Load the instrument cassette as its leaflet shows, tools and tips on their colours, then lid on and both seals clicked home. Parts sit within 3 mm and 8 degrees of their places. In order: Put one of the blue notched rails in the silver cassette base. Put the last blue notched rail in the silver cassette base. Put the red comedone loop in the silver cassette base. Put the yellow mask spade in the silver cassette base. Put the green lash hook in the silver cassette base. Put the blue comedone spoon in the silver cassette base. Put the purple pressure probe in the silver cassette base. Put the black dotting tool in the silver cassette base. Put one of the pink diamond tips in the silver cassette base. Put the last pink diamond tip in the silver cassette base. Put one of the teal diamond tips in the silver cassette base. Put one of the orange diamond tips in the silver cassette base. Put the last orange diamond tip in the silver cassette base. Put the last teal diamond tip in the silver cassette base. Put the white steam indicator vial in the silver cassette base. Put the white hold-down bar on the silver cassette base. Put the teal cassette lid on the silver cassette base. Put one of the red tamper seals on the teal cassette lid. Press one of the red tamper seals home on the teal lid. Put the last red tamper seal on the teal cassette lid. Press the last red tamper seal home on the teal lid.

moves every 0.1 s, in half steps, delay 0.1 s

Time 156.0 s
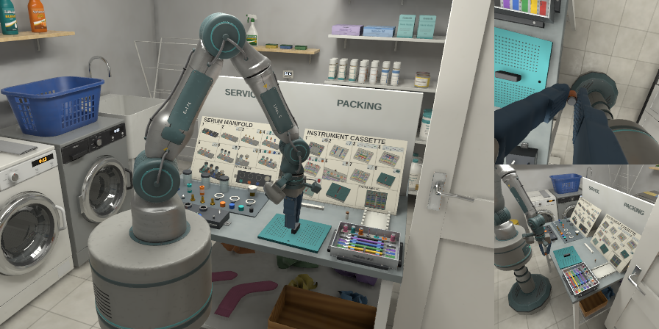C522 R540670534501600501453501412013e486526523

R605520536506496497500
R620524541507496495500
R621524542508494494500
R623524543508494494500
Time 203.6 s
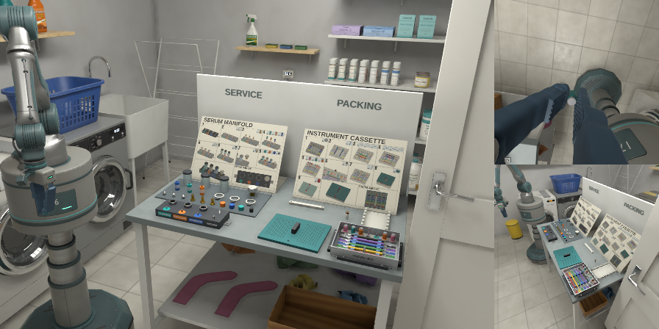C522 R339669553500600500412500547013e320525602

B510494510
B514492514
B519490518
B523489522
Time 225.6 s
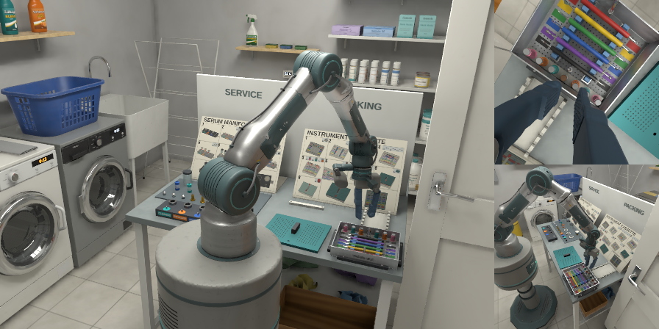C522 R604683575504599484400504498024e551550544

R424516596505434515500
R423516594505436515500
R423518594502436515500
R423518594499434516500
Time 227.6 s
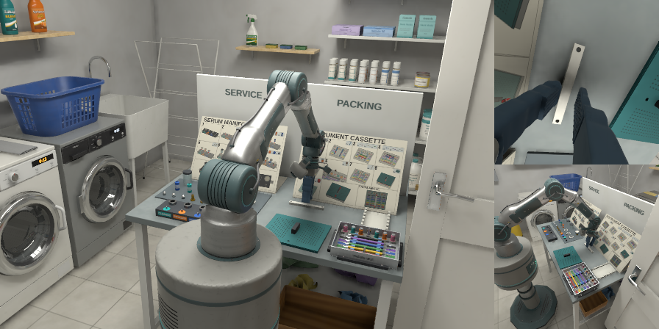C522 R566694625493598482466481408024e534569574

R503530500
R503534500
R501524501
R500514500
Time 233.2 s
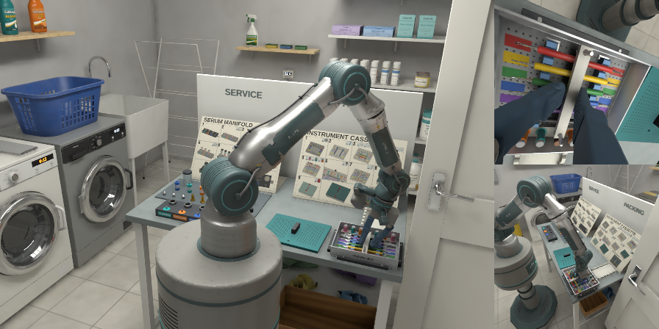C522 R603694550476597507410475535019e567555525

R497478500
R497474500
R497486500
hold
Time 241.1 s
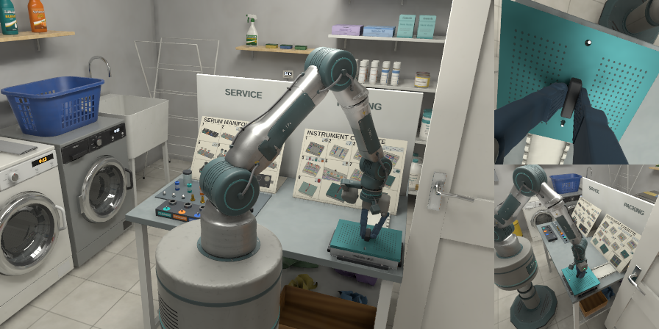C522 R605690552499600500407499536015e557546528

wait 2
R499502501500500500510
R497502500500500500507
R499502499
hold
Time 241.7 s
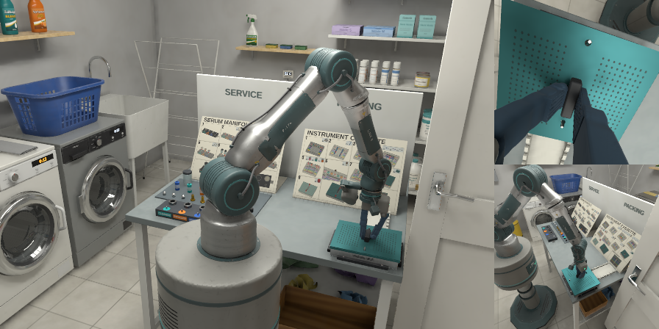C522 R605690553499600500407499536016e557547529

R499498499
R497486500
R496472502
R494466500
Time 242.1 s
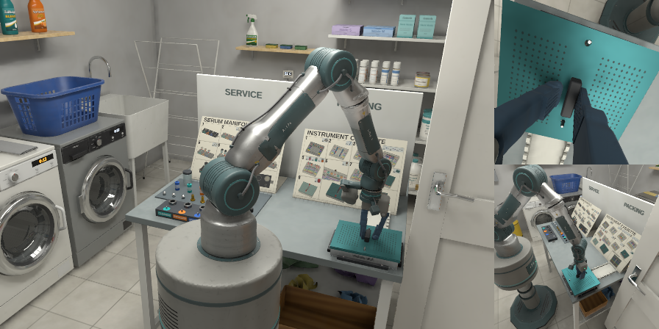C522 R605689553499600500407499536022e557546528

R494466497500502500500
R482462490500510500500
R464456481500522500500
R442450469499536501500
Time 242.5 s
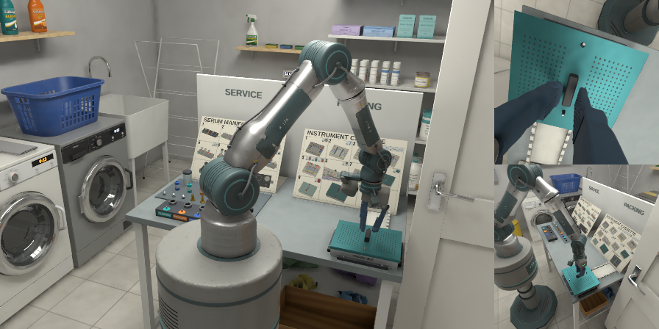C522 R603682552500600500408500538022e552541526

R427450461499546501500
R424454458499550501500
R430462461499546501500
R448480471499534501500
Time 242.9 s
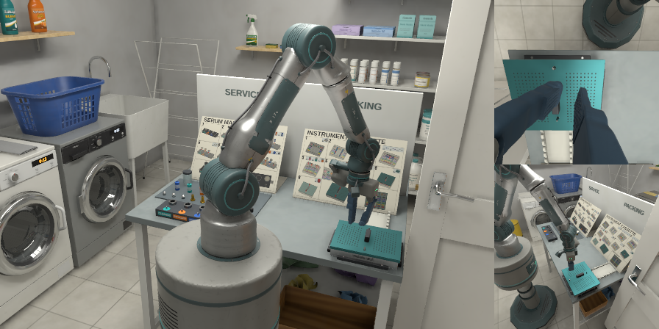C522 R589671545500600500424500565022e539530519

R465498482499522501500
R484504491499512501500
R493502496
hold
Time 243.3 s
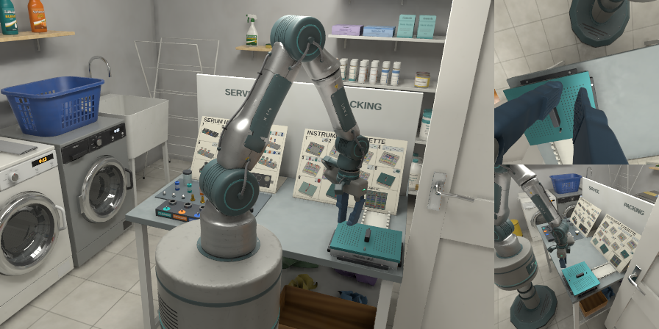C522 R581669541500600499437500578022e533526516

hold
hold
B498501498
B494503494
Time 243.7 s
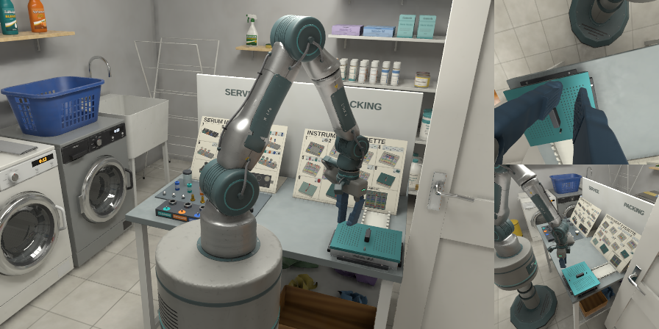C522 R581669540499600499437500578022e533526516

B489505489
B485507484
R499500499 B481510479
B476512474
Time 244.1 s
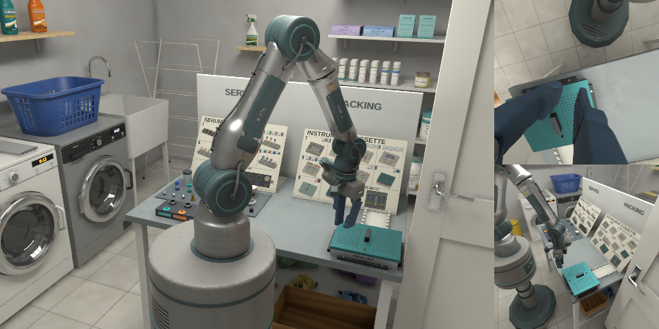C522 R577669536499600499440500580022e529526514

B472514470
B468516466
B464519461
B461521457
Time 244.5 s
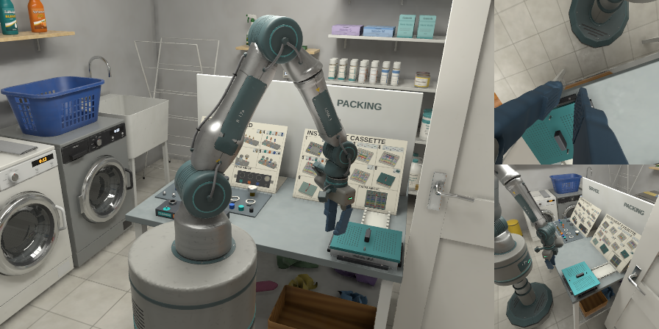C522 R568669525499600499448500585022e518526508

B458522454
B454524450
B450526446
B448528443
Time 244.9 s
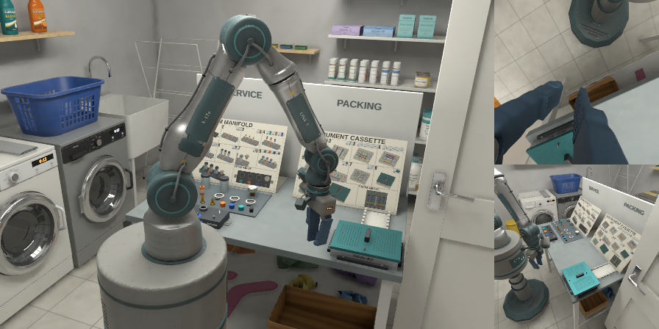C522 R551669511499600500461500592022e500526501

B445530441
B443531438
B441532435
B439534433
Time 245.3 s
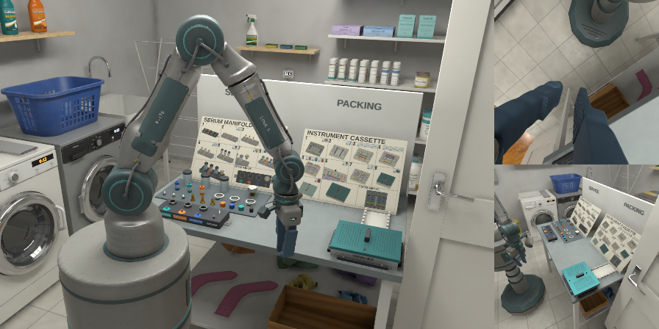C522 R526669496499600500478500598022e476526496

B437535431
B436535430
B435536429
B434537427
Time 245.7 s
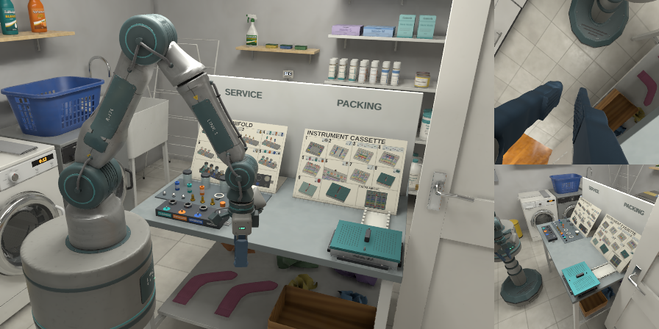C522 R496669485499600500498500600022e447526495

B433537426
B433537427
B433537427
B434537427
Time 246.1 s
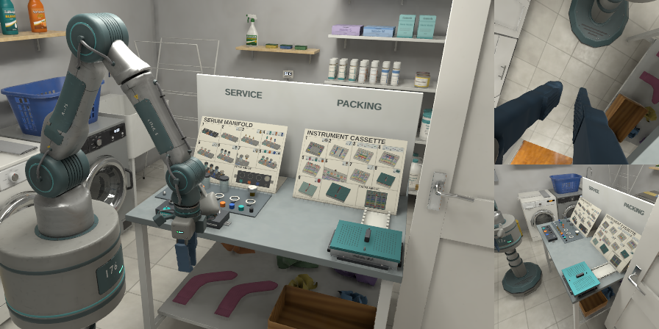C522 R462669480499600500520500598022e416526501

B434537427
B435536428
B436535430
B437535432
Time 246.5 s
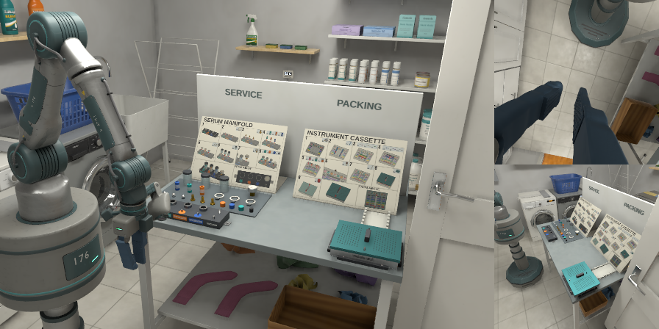C522 R428669483499600501541500591022e388526513

B439534433
B441532435
B443531438
B445530441
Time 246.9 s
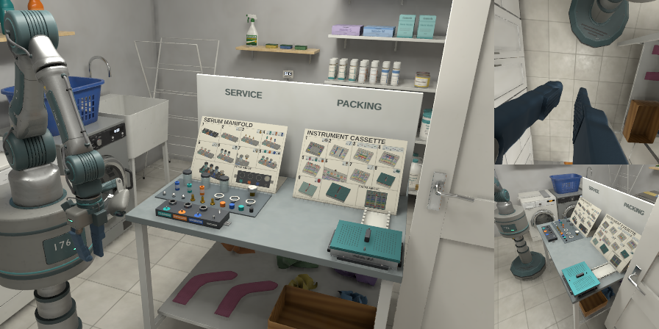C522 R399669492499600501558500582022e365526530

B448528444
B452526447
B455524450
B458522454
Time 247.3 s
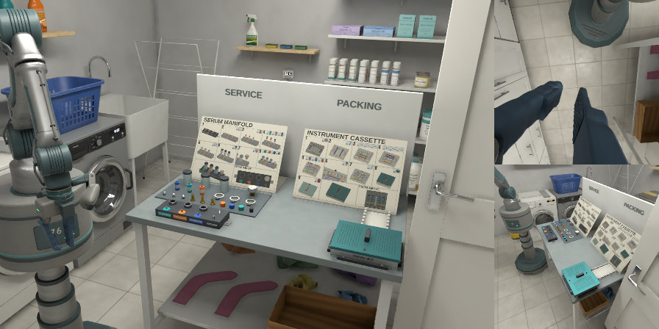C522 R376669504499600501570500571022e348526547

B461520458
B464518462
B468516466
B473514471
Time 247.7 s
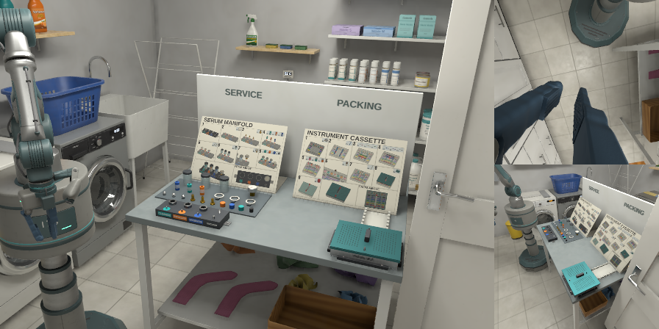C522 R360669515499600501578500562022e337526562

B477512475
B481509480
B485507484
B490505489
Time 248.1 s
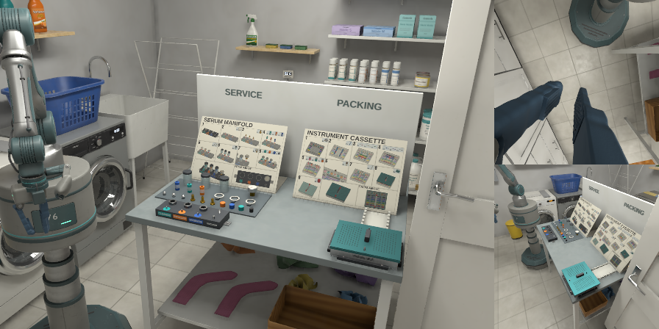C522 R352668522499600501583500556022e332526571

B495503494
hold
hold
hold
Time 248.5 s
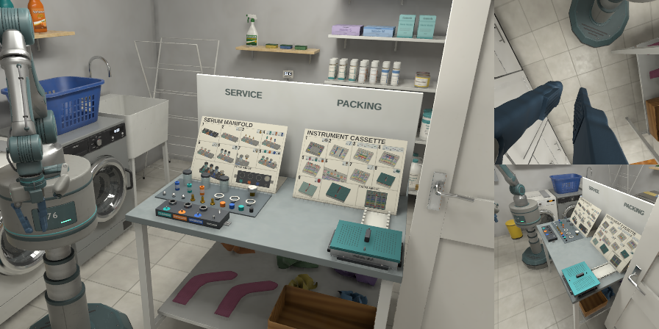C522 R350669523499600501583500555022e330526574

hold
B499500500
B498502499
B495504498
B492506497
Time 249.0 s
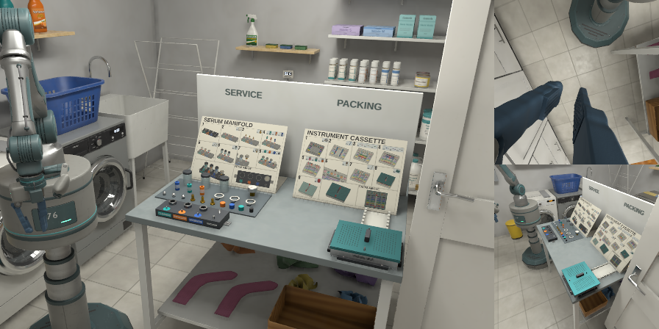C522 R350669524499600501583500555022e330526574

B489508496
B486510495
B483512495
B481514494
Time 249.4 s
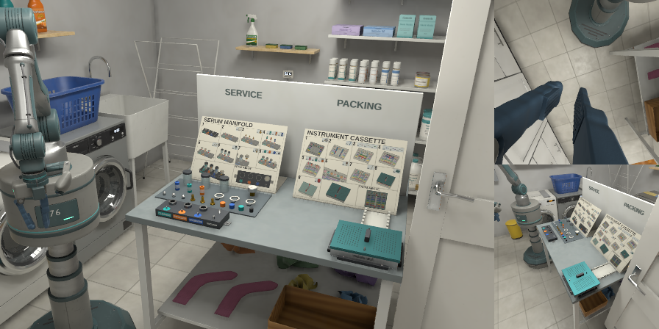C522 R349669530499600501584500554022e330526580

B478516492
B475518491
B472520490
B470523490
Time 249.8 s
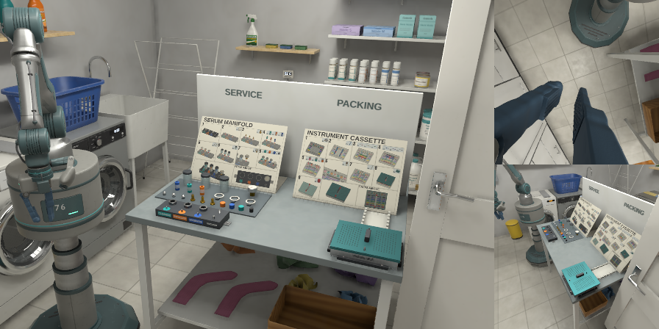C522 R348669541499600501585500552022e330526591

B468525489
B465526488
B463527487
B460529486
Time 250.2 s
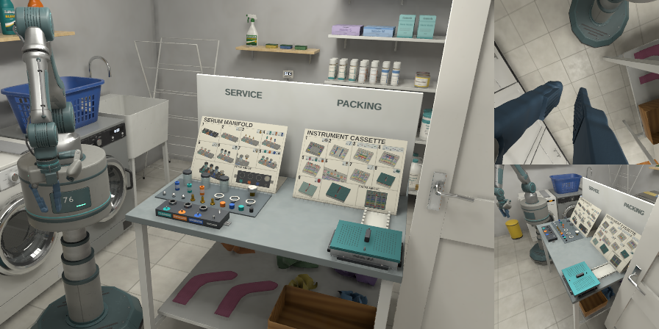C522 R347669557499600501587500549022e331526607

B458531485
B456533485
B454534484
B452536483
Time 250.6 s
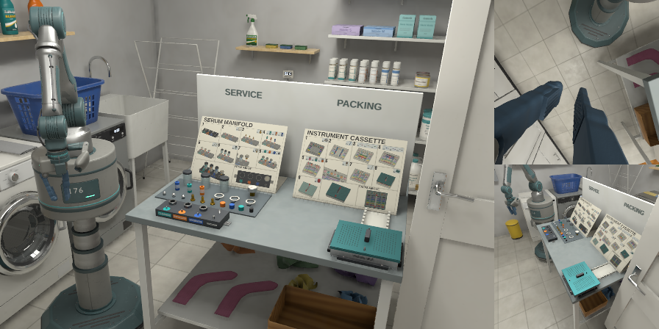C522 R347669578499600501589500545022e333526628

B451537483
B449539483
B447540482
B446541481
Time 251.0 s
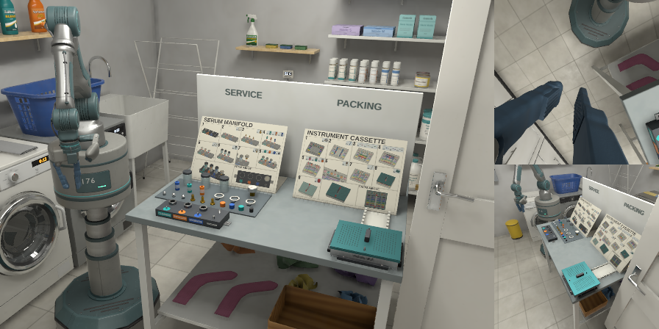C522 R348669603500600501591500541022e336526653

B444541480
B443542480
B442544480
B441545479
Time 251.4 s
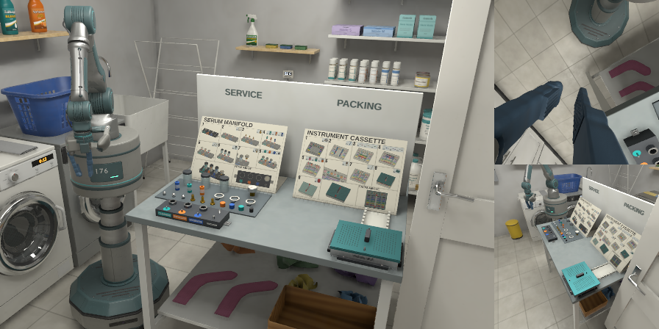C522 R350669631500600501594500535022e341526680

B440545479
B439546479
B439546479
B439546478
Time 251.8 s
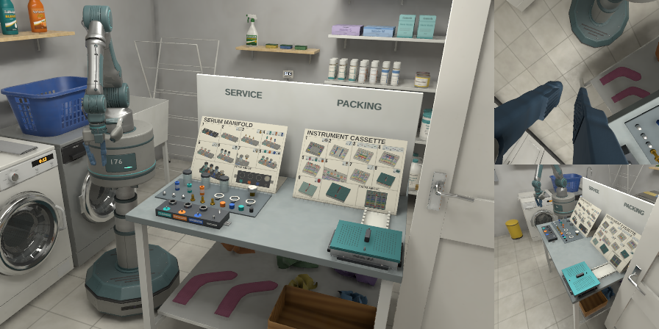C522 R354669660500600501596500529022e349526710

B438547478
B437547478
B437547479
B438547479
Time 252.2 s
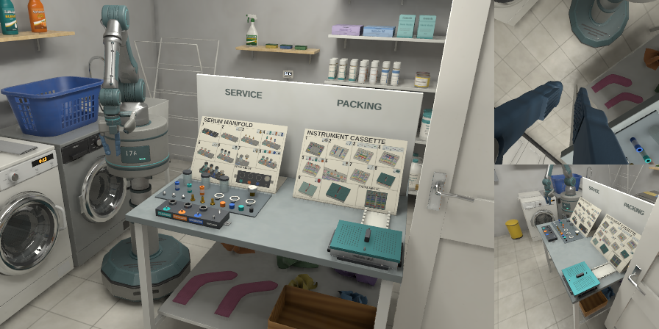C522 R361669690500600501597500523022e358526740

B438547478
B438547478
B439546478
B440546479
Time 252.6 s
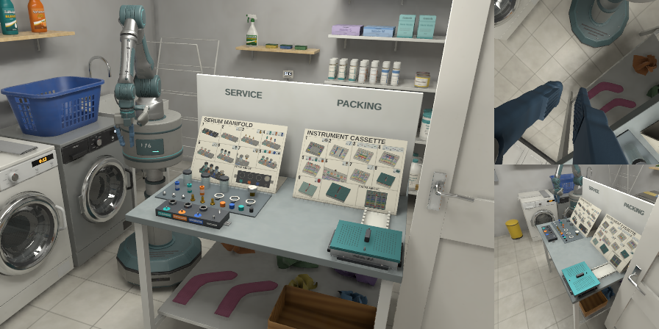C522 R369669720500600501599500517022e370526770

B440545479
B440545479
B441544480
B443543480
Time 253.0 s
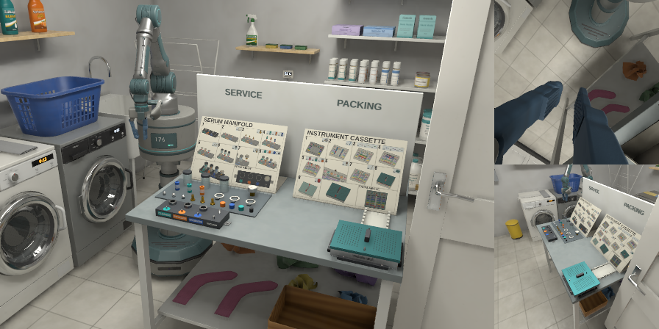C522 R379669747500600501599500510022e383526798

B444542481
B446541481
B447540481
B448539482
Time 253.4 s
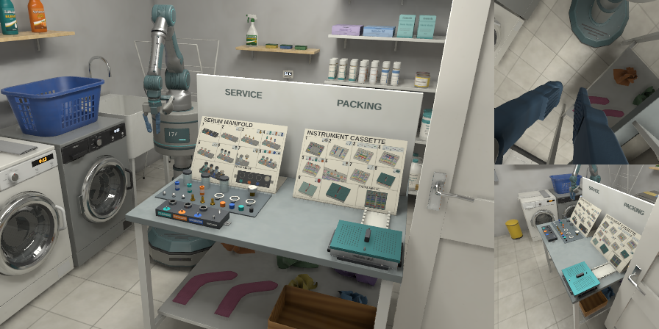C522 R389669773500600501600500505022e397526823

B450538483
B452536483
B454534484
B455533485
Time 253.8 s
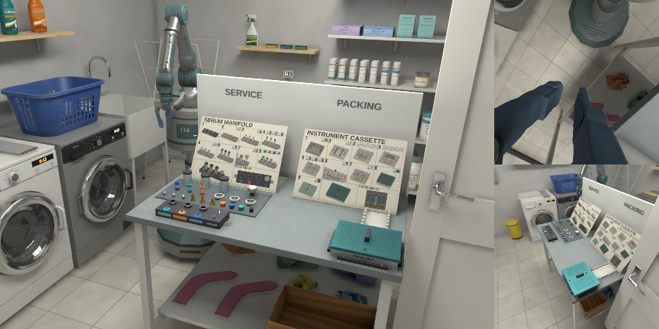C522 R400669795500600501600500499022e410526845

B457532485
B460530486
B462528487
B464526487
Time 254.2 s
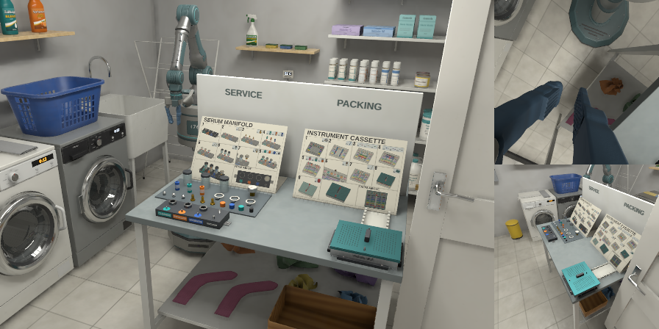C522 R410669813500600501600500495022e423526863

B467525488
B470523490
B472521491
B474519491
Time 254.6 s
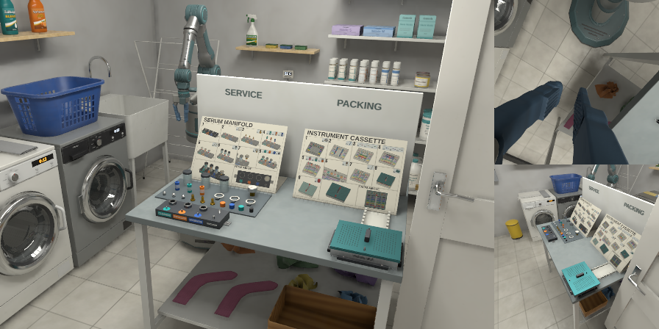C522 R418669826500600501600500492022e433526876

B477517492
B480515493
B483513494
B485511495
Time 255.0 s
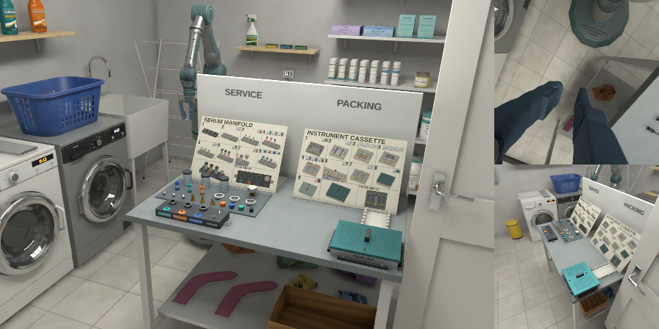C522 R424669835500600501599500490022e440526886

B488508496
B491506497
B494504498
hold
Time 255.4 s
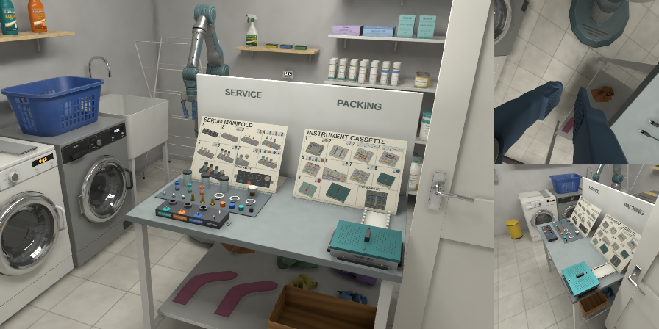C522 R427669840500600501599500488022e444526891

hold
hold
hold
hold
B500501500
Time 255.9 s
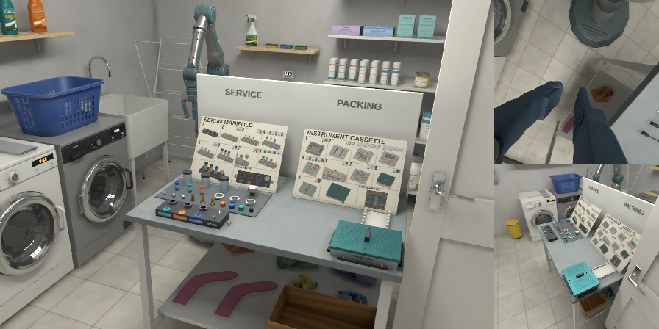C522 R427669840500600501599500488022e445526891

B500505500
B501510500
B502516499
B502521499
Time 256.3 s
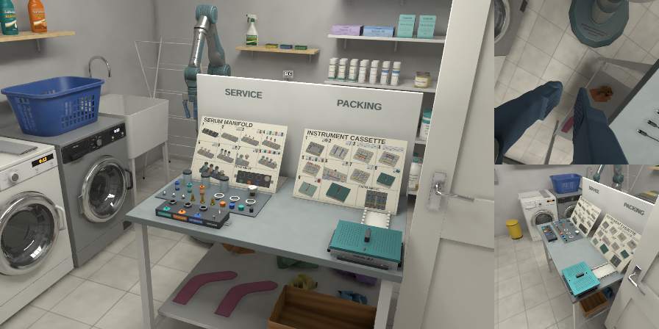C522 R430669840500600501599500488022e447526891

B502525499
B503530499
B503535499
B504540498
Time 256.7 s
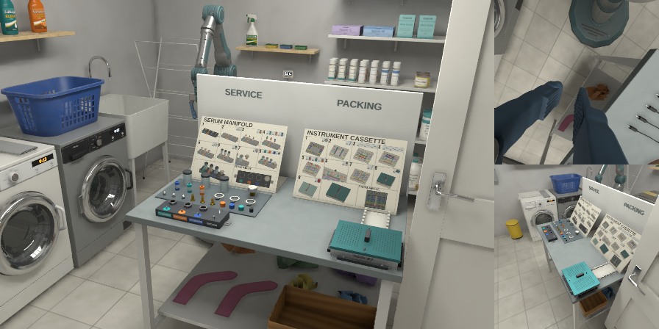C522 R441669837500600501599500488022e457526888

B504544498
B505548498
B505552498
B505555498
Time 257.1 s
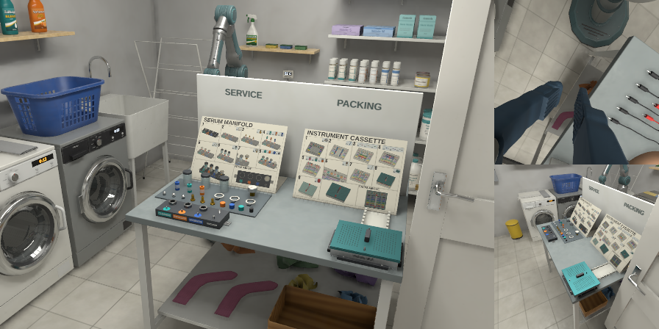C522 R459669832500600501599500487022e474526883

B505559498
B506562498
B507565497
B507568497
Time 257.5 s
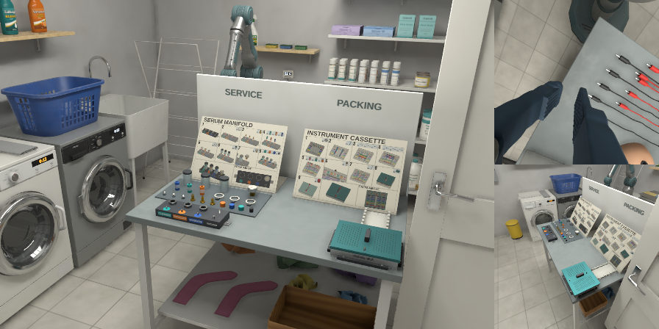C522 R483669825500600501599500487022e498526877

B507570497
B507572497
B507573497
B507575497
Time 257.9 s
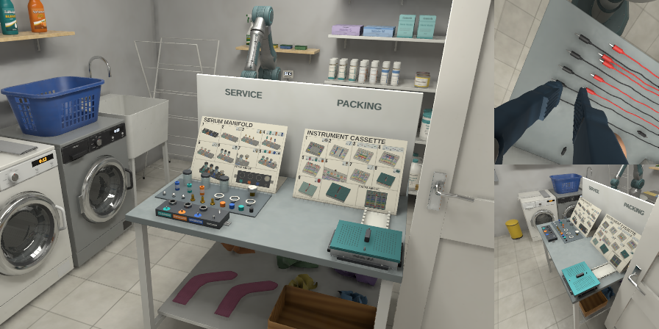C522 R511669817500600501599500486022e526526869

B507575498
B507576497
B507576497
B507576497
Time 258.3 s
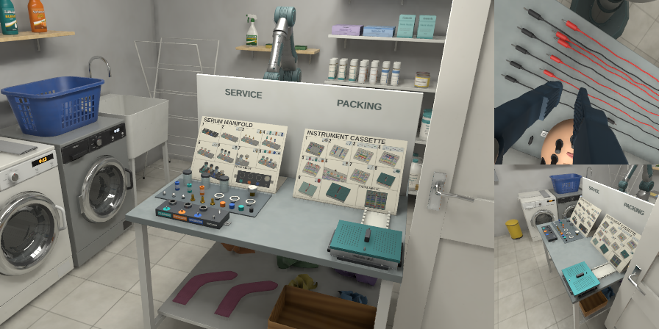C522 R541669808500600501599500485022e557526860

B507575497
B507575497
B507573497
B507572497
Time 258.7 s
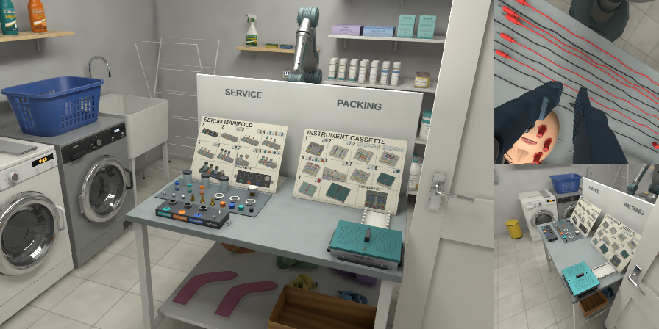C522 R571669799500600501599500484022e587526850

B507570498
B506567498
B506564497
B506562497
